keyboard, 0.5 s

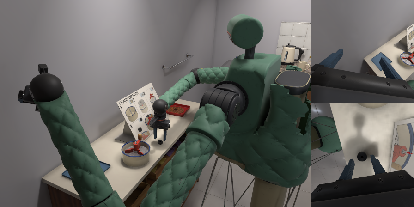R 26 790 1314, 0 100 0, -93 0 37, 49. L -401 338 798, -47 51 72, 88 35 33, 110. Camera 834, 0 39 92, 100 0 0

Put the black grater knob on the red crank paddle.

R> f27
